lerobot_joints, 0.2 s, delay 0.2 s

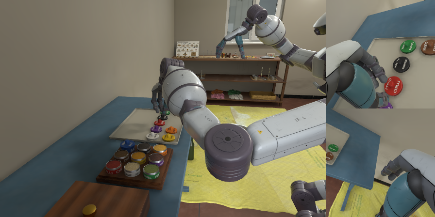R joints 117 76 -43 126 -97 97 -135, 591 -364 1117, 0 0 -100, 100 0 0, 119, tips 21 -14 152, 30 130 154, 6 130 155. L joints 105 37 -58 97 63 -76 20, 844 81 896, 0 0 -100, -85 53 0, 20, tips 21 -38 153, 34 -78 155, 9 -78 155. Torso joints 284. Base. Camera 439 960 1265, 39 -85 -35, -91 -40 -2
{"right_j1.pos": 117.1, "right_j2.pos": 76.1, "right_j3.pos": -43.0, "right_j4.pos": 126.0, "right_j5.pos": -97.0, "right_j6.pos": 97.4, "right_j7.pos": -134.9, "right_grip.pos": 100, "right_thumb_x.pos": 21.3, "right_thumb_y.pos": -13.5, "right_thumb_z.pos": 151.9, "right_index_x.pos": 30.0, "right_index_y.pos": 129.6, "right_index_z.pos": 153.6, "right_middle_x.pos": 5.7, "right_middle_y.pos": 130.2, "right_middle_z.pos": 154.5, "left_j1.pos": 105.5, "left_j2.pos": 36.7, "left_j3.pos": -57.6, "left_j4.pos": 97.4, "left_j5.pos": 62.5, "left_j6.pos": -76.3, "left_j7.pos": 20.2, "left_grip.pos": 16, "left_thumb_x.pos": 21.5, "left_thumb_y.pos": -37.8, "left_thumb_z.pos": 153.0, "left_index_x.pos": 33.8, "left_index_y.pos": -77.7, "left_index_z.pos": 154.5, "left_middle_x.pos": 8.8, "left_middle_y.pos": -77.9, "left_middle_z.pos": 154.5, "t1.pos": 284.5, "forward.pos": 0.0, "left.pos": 0.0, "turn_left.pos": 0.0}

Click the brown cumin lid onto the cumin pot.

{"right_j1.pos": 117.0, "right_j2.pos": 76.2, "right_j3.pos": -43.0, "right_j4.pos": 126.0, "right_j5.pos": -97.0, "right_j6.pos": 97.2, "right_j7.pos": -134.9, "right_grip.pos": 100, "right_thumb_x.pos": 21.2, "right_thumb_y.pos": -13.5, "right_thumb_z.pos": 151.9, "right_index_x.pos": 30.0, "right_index_y.pos": 129.5, "right_index_z.pos": 153.6, "right_middle_x.pos": 5.7, "right_middle_y.pos": 130.2, "right_middle_z.pos": 154.5, "left_j1.pos": 107.4, "left_j2.pos": 27.5, "left_j3.pos": -61.2, "left_j4.pos": 96.4, "left_j5.pos": 57.2, "left_j6.pos": -78.2, "left_j7.pos": 28.1, "left_grip.pos": 17, "left_thumb_x.pos": 21.4, "left_thumb_y.pos": -37.9, "left_thumb_z.pos": 153.0, "left_index_x.pos": 33.8, "left_index_y.pos": -76.9, "left_index_z.pos": 154.6, "left_middle_x.pos": 8.8, "left_middle_y.pos": -78.0, "left_middle_z.pos": 154.5, "t1.pos": 285.1, "forward.pos": 0.0, "left.pos": 0.0, "turn_left.pos": 0.0}
